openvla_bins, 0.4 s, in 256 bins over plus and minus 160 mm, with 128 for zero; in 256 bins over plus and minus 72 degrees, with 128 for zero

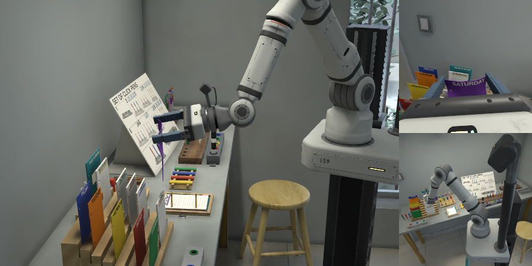R -109 -11 1396, -98 18 6, -4 -50 87, 94. Base. Camera 1531, 0 -95 -32

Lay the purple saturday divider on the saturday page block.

150 131 197 126 121 119 218 128 128 128
